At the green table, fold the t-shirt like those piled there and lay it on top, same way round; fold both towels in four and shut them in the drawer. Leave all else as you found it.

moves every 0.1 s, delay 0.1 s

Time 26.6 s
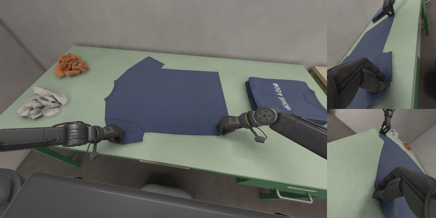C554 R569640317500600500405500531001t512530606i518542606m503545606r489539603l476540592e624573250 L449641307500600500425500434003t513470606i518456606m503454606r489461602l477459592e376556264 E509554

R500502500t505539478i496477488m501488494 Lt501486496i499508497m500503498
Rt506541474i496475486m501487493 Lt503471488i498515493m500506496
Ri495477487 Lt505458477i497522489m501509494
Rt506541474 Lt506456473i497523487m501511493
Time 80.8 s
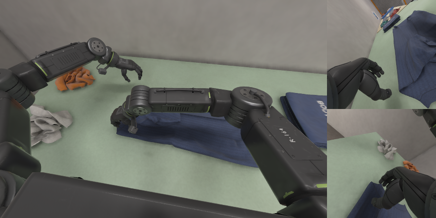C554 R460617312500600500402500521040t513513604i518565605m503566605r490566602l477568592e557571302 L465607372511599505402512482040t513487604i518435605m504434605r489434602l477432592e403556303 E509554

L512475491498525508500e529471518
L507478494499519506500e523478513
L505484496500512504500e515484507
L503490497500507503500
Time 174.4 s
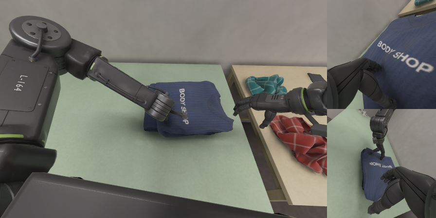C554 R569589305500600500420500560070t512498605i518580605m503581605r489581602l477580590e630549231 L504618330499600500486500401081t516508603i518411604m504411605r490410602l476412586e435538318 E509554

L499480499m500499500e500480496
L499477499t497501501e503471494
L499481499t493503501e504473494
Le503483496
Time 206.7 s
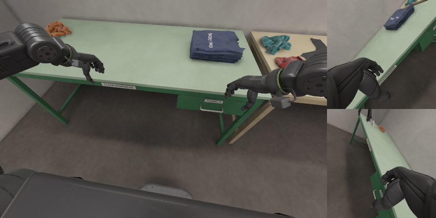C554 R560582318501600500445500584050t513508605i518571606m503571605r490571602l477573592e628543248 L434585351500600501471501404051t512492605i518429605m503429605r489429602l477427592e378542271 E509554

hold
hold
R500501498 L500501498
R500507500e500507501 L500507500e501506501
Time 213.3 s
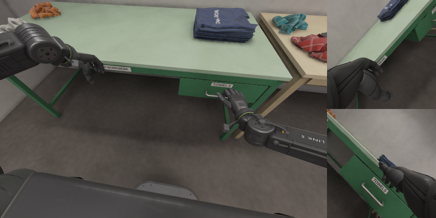C554 R568613340498581559496441581000t554580567i520568588m504571594r489566589l473558577e626564250 L434585351500600501471501404051t512492605i518429605m503429605r489429602l477427592e378542271 E509554

R506526529513507499500
R506525530513507499500
R506524530513507499500
R506523528513507500500
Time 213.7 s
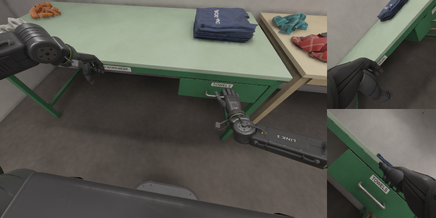C554 R570621350504572569501431572000t554580567i520568588m504571594r489566589l473558577e621573257 L434585351500600501471501404051t512492605i518429605m503429605r489429602l477427592e378542271 E509554

R505521526512507500500e478524522
R505518524512507500500
R503516521512506500500
R503512519509504500500
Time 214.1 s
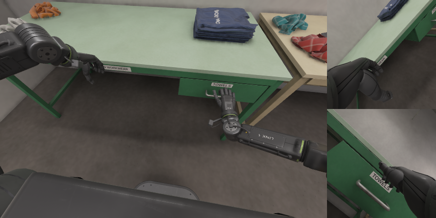C554 R572628358509563578506422562000t554580567i520568588m504571594r489566589l473558577e615581263 L434585351500600501471501404051t512492605i518429605m503429605r489429602l477427592e378542271 E509554

R502510516
R502508515 L500499499
R502507513501501500500
R502506512
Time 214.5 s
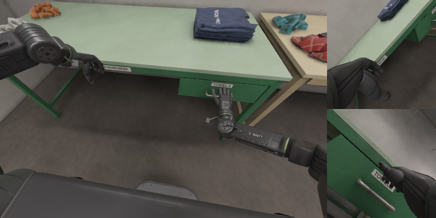C554 R572631364511558581508418557000t554580567i520568588m504571594r489566589l473558577e610585267 L434585351500600501471501404051t512492605i518429605m503429605r489429602l477427592e378542270 E509554

R502504510
R502502507
hold
hold
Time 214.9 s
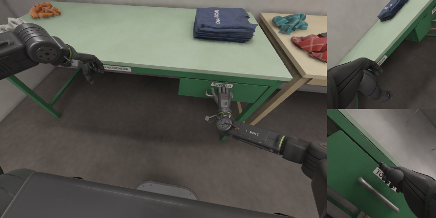C554 R573632367511557581508418557000t554580567i520568588m504571594r489566589l473558577e608587269 L434585351500600501471501404051t512492605i518429605m503429605r489429602l477427592e378542270 E509554

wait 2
Rl500495503
Rl501495503
Rl501495503
Rl502495502
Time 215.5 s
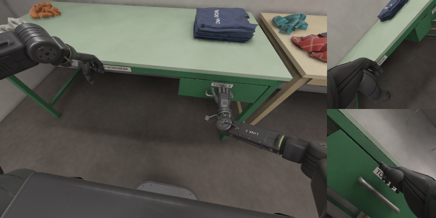C554 R573632368512557581508418557000t554580567i520568588m504571594r489566589l474555579e607587269 L434585351500600501471501404051t512492605i518429605m503429605r489429602l477427592e378542270 E509554

Rl501495502
Rl501495502
Rl500498502
Rl500500503
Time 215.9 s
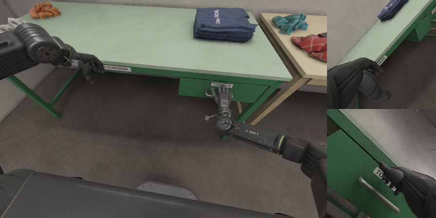C554 R573632368511557581508418557000t554580567i520568588m504571594r489566589l475549582e607587269 L434585351500600501471501404051t512492605i518429605m503429605r489429602l477427592e378542270 E509554

Rl500502503
Rl500503503
Rl500503503
Rl499504502
Rl499504502
Rl499504502
Rl498498502
Rl499504502
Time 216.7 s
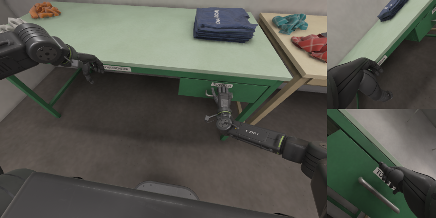C554 R573632368512557581508418557000t554580567i520568588m504571594r489566589l474556589e607587269 L434585351500600501471501404051t512492605i518429605m503429605r489429602l477427592e378542270 E509554

Rl501502502
Rl502504501
Rl501504501
Rl500504501
Rl499504501
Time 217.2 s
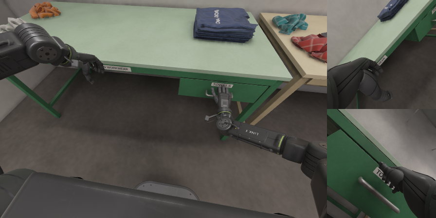C554 R573632368511557581508418557000t554580567i520568588m504571594r489566589l475560591e607587269 L434585351500600501471501404051t512492605i518429605m503429605r489429602l477427592e378542270 E509554

Rl499504501
Rl499504501
Rl500504500
Rl500505500
Rl499505500
Rl499504500
Rl499505499
Rl499506498
hold
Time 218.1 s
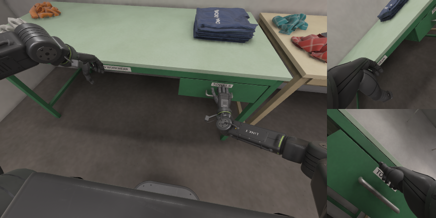C554 R573632368511557581508418557000t554580567i520568588m504571594r489566589l473572592e607587269 L434585351500600501471501404051t512492605i518429605m503429605r489429602l477427592e378542270 E509554

R500501501
R501503503
R501505505
R501506505
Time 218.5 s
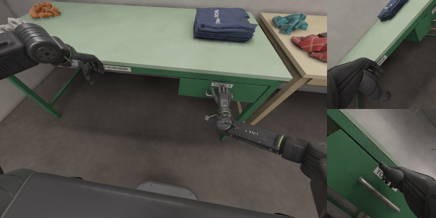C554 R573633368511557581508418557000t554580567i520568588m504571594r489566589l472577591e607587270 L434585351500600501471501404051t512492605i518429605m503429605r489429602l477427592e378542270 E509554

R501507504l500499500
R501508503
R501509502l500499501
R501511501l500498501
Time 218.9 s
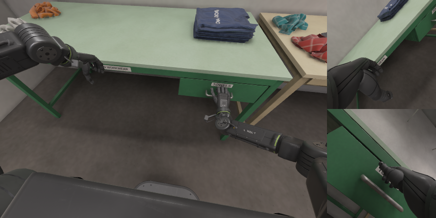C554 R573635370511557581508418557000t554580567i520568588m504571594r489566589l473576591e605588271 L434585351500600501471501404051t512492605i518429605m503429605r489429602l477427592e378542270 E509554

R501511500l500499501
R500512500l500501500
R500511500
R500510499e494503504
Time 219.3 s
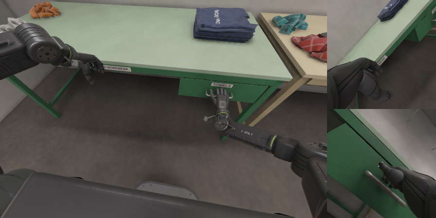C554 R574639370511557581508418557000t554580567i520568588m504571594r489566589l472576591e603590271 L434585351500600501471501404051t512492605i518429605m503429605r489429602l477427592e378542270 E509554

R500509498
R500509498
R500508497
R500507497r500499500
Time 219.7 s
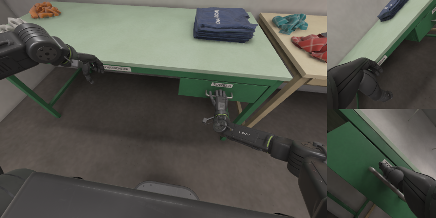C554 R573642370511557581508418557000t554580567i520568588m504571594r489567589l472577591e602591272 L434585351500600501471501404051t512492605i518429605m503429605r489429602l477427592e378542270 E509554

R500505497
hold
R500502497500500500500l500497501
Rl500495502
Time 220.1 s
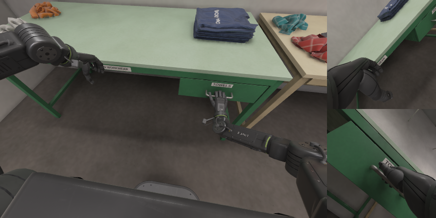C554 R573643370512557581508418557000t554580567i520569589m504571594r489567589l472579590e601592272 L434585351500600501471501404051t512492605i518429605m503429605r489429602l477427592e378542270 E509554

Rl501493502
Rl501492503
hold
R500502496l500494502
R500502495
R499503493r500499499l500492502
R499503491i500498499
R499503489l500493502
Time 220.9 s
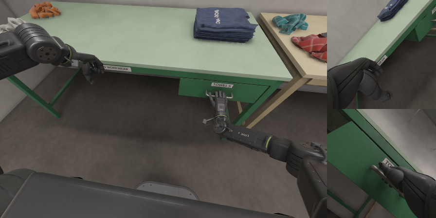C554 R573643369512558581507418557000t554580567i520569589m504571594r489568590l473577591e601592272 L434585351500600501471501404051t512492605i518429605m503429605r489429602l477427592e378542270 E509554

R499502488l500494502
R498502487
R498502486l501494502
R498502485l501492502
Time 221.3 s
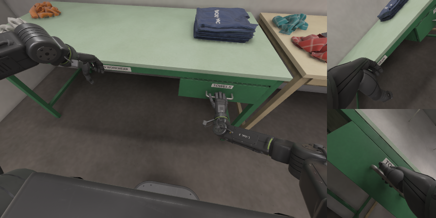C554 R573643367512558581507419558000t554580567i520570589m504571594r489568590l473579590e602592271 L434585351500600501471501404051t512492605i518429605m503429605r489429602l477427592e378542270 E509554

R498502484
R498502483l501493502
R497502482l500494502
R497502481
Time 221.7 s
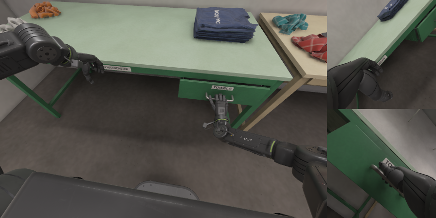C554 R573644363512558581507419558000t554580567i520570589m504571594r489568590l473577591e604592269 L434585351500600501471501404051t512492605i518429605m503429605r489429602l477427592e378542270 E509554

R497502481l499494502
R498502484
hold
hold
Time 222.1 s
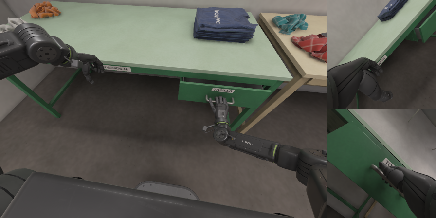C554 R572644360512558581507419558000t554580567i520570589m504571594r489568590l472579590e606592266 L434585351500600501471501404051t512492605i518429605m503429605r489429602l477427592e378542270 E509554

hold
hold
R499502488
R497502480l501494502e504500494
R496502472
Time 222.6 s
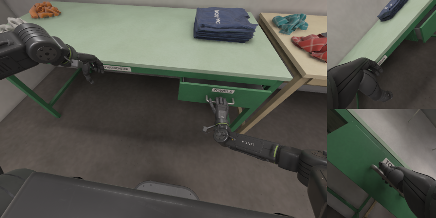C554 R572644358512558581507419558000t554580567i520570589m504571594r489568590l473579590e606592266 L434585351500600501471501404051t512492605i518429605m503429605r489429602l477427592e378542270 E509554

R495502467
R495502464l501493502
R494502461l500492503e508508476
R494502458l500493502e508511469
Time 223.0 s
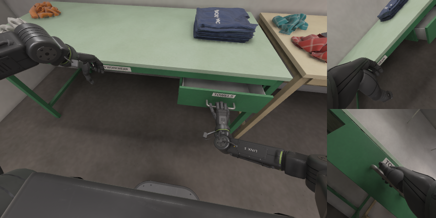C554 R571644350512558581507419558000t554580567i520570589m504571594r489569590l473578590e609591262 L434585351500600501471501404051t512492605i518429605m503429605r489429602l477427592e378542270 E509554

R494502455l499494502e507514463
R493502453e506514460
R493501452e505514459
R493501452l500494502e503513459
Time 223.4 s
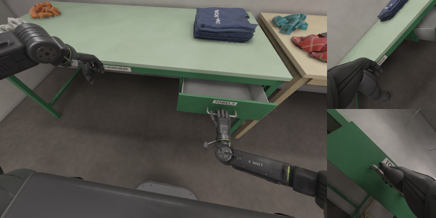C554 R569644337511558580507419558000t554580567i520570589m504571594r488569590l472579590e612594252 L434585351500600501471501404051t512492605i518429605m503429605r489429602l477427592e378542270 E509554

R493501453r501497499e502511459
R494501456e501509462
R494501459l501494502e500508465
R495501462e499506469
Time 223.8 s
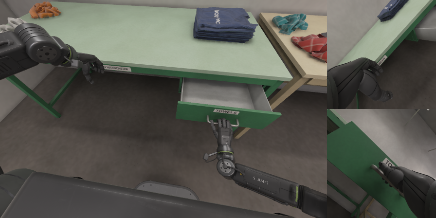C554 R567644325511558580508419558000t554580567i520570589m504571594r489569590l472579590e613597240 L434585351500600501471501404051t512492605i518429605m503429605r489429602l477427592e378542270 E509554

R495501466r500497499e498506471
R495501469i499497499e497505473
R496501473e496505475
R497501479l500494502
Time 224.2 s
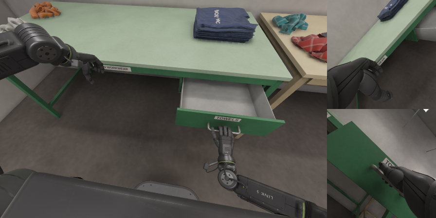C554 R566644315511558580508419558000t554580567i519570589m504571594r489569590l473579590e613598231 L434585351500600501471501404051t512492605i518429605m503429605r489429602l477427592e378542270 E509554

hold
Ri500497499l499494502
hold
hold
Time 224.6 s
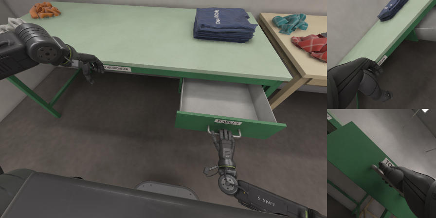C554 R565644312511558581507419558000t554580567i519570589m504571594r489569590l472579590e613599227 L434585351500600501471501404051t512492605i518429605m503429605r489429602l477427592e378542270 E509554

R499501489e498503491
R498501482l500494502e497503484
R497501477l501494502e495504478
R497501475e494503476
R496501475l501494502e494503475
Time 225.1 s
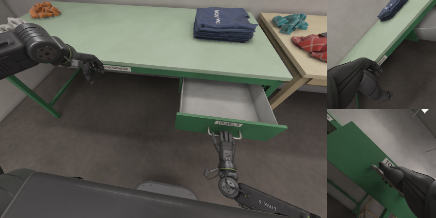C554 R565644309511558580507419558000t554580567i519570589m504571594r489569590l472579590e613599224 L434585351500600501471501404051t512492605i518429605m503429605r489429602l477427592e378542270 E509554

R496501475l501494502e494503476
R497501481e495502482
R498501487
Rl500494502
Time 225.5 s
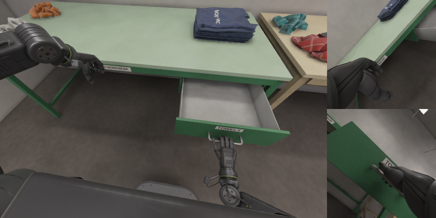C554 R564644303511558580507419558000t554580567i519570589m504571594r489569590l473579590e611599217 L434585351500600501471501404051t512492605i518429605m503429605r489429602l477427592e378542271 E509554

Rl499494502
hold
Rl499494502
R500501495
R499501492
R499501489l500494502
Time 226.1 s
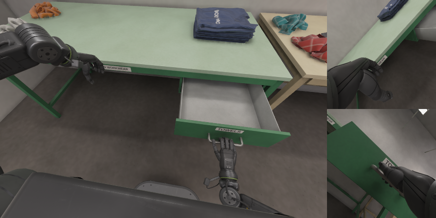C554 R564644302511558581507419558000t554580567i519570589m504571594r489569590l472579590e611599216 L434585351500600501471501404051t512492605i518429605m503429605r489429602l477427592e378542271 E509554

R498501486l501494502
R498501485e497501489
R498501485l501494502e496502487
R498501486e495502487
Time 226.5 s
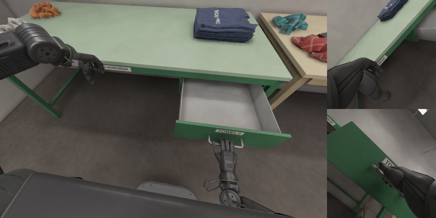C554 R564644300511558580507419558000t554580567i519570589m504571594r489569590l473579590e611599215 L434585351500600501471501404051t512492605i518429605m503429605r489429602l477427592e378542271 E509554

Re496501490
R499501492
R499501494
Rl500494502
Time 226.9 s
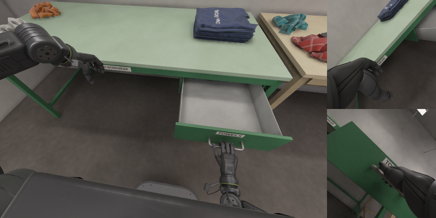C554 R563644298511558581507419558000t554580567i519570589m504571594r489569590l473579590e610599212 L434585351500600501471501404051t512492605i518429605m503429605r489429602l477427592e378542271 E509554

Rl499493502
hold
R499501495l499494502
R499501492l499494502
R499501489l500494502e496501491
R498501487l501494502e495501488
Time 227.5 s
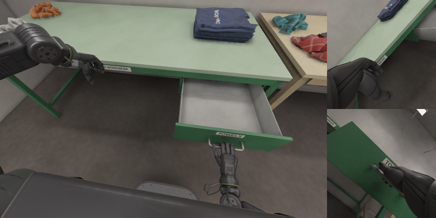C554 R563644297511558581507419558000t554580567i519570589m504571594r489569590l472579590e610599211 L434585351500600501471501404051t512492605i518429605m503429605r489429602l477427592e378542271 E509554

R498501486e495501487
R498501485l501494502e496500489
R498501486l501494502
R498501488
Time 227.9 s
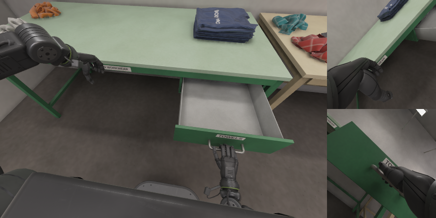C554 R563644294511558581507419558000t554580567i519570589m504571594r489569590l473579590e610599208 L434585351500600501471501404051t512492605i518429605m503429605r489429602l477427592e378542271 E509554

hold
Rl500494502
hold
Rl499494502
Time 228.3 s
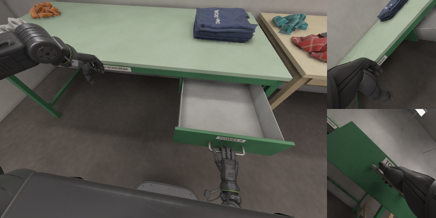C554 R562644292512558581507419558000t554580567i519570589m504571594r489569590l473579590e609598207 L434585351500600501471501404051t512492605i518429605m503429605r489429602l477427592e378542271 E509554

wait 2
R499501493
R499501490e496501491
R498501487l501494502e495501488
R498501486e494500487
R498501486e495500489
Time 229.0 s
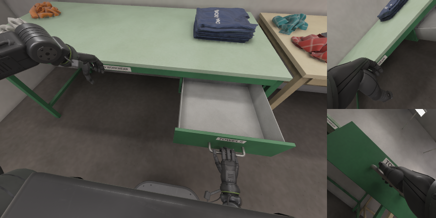C554 R562644291511558580507419558000t554580567i519570589m504571594r489569590l472579590e609598206 L434585351500600501471501404051t512492605i518429605m503429605r489429602l477427592e378542271 E509554

R498501487l501494502
hold
R499501492
hold
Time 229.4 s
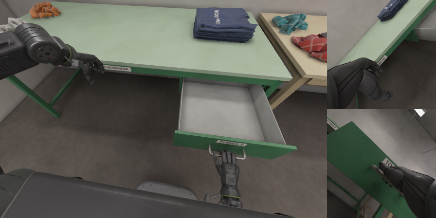C554 R562644288511558580508419558000t554580567i519570589m504571594r489569590l473579590e608598203 L434585351500600501471501404051t512492605i518429605m503429605r489429602l477427592e378542271 E509554

Rl500494502
Rl499494502
hold
Rl499494502
R499501493
R499501491l500494502
R499501488l501494502
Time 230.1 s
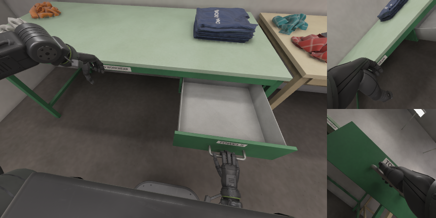C554 R562644288512558581507419558000t554580567i519570589m504571594r489569590l472579590e608597203 L434585351500600501471501404051t512492605i518429605m503429605r489429602l477427592e378542271 E509554

R499501487e496499491
R498501487l502494502e494499488
R498501487e493500487
Rl501494502e494500490
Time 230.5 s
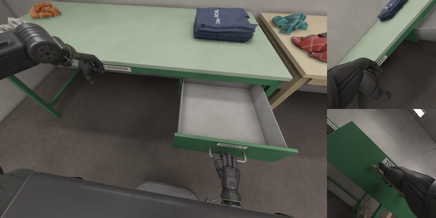C554 R562644285512558581507419558000t554580567i519570589m504571594r489569590l473579590e608597201 L434585351500600501471501404051t512492605i518429605m503429605r489429602l477427592e378542271 E509554

hold
Rl499493502
hold
Rl498494502
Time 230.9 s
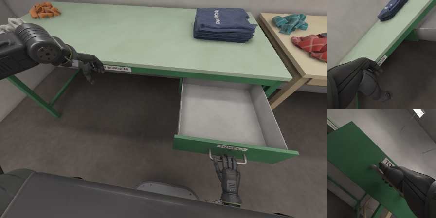C554 R561644284512558581507419558000t554580567i519570589m504571594r489569590l473578590e607597199 L434585351500600501471501404051t512492605i518429605m503429605r489429602l477427592e378542271 E509554

Rl498494502
Rl499494502
R500500498l500494502
R500499501l501494502
R501497502l502494502
R501496503r500498499l503495502
R500493502l503494502
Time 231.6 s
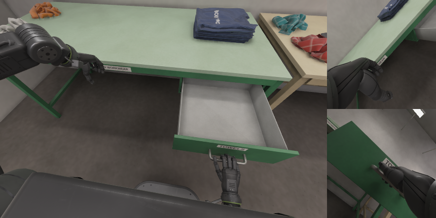C554 R561644285512558581508419558000t554580567i519569589m504571594r489567589l473577591e607597199 L434585351500600501471501404051t512492605i518429605m503429605r489429602l477427592e378542271 E509554

R500491501l502493502
R500488500l500495501
R500486500l497501500
R500483500l497506498
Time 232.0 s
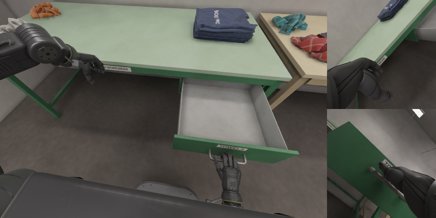C554 R561641285512558581508418557000t554580567i519567588m504571594r489566589l475571593e608596199 L434585351500600501471501404051t512492605i518429605m503429605r489429602l477427592e378542271 E509554

R500481499
R500478499
R500477499l500503499
R500483499
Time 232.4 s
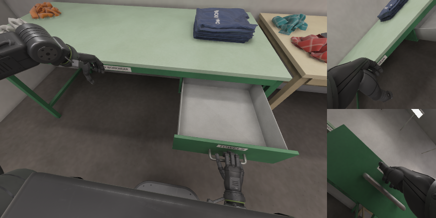C554 R561636285512558581508418557000t554580567i519567588m504571594r489566589l473574592e610594199 L434585351500600501471501404051t512492605i518429605m503429605r489429602l477427592e378542271 E509554

hold
hold
R501498499
hold
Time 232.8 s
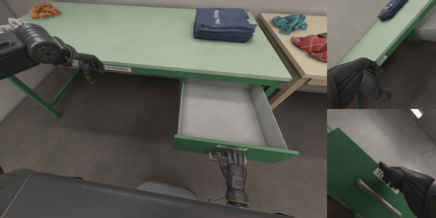C554 R561632285512558581508418557000t554580567i519567588m504571594r489566589l473576591e611592199 L434585351500600501471501404051t512492605i518429605m503429605r489429602l477427592e378542271 E509554

hold
hold
R500497499 L500497499
R500493499e500493500 L500492499e500494500
R500486500e500487500 L500486499e500487500
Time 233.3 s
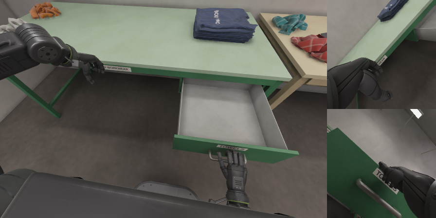C554 R561631285512557581508418557000t554580567i519567588m504571594r489566589l473576591e611591199 L434585351500600501471501404051t512492605i518429605m503429605r489429602l477427592e378542271 E509554

R500480500e500480501 L500480499e500479500
R500474499e500475500 L500474499e500475500
R500468499e502471500 L501468499e500472500
R500467499e502470500 L501466499e500472500
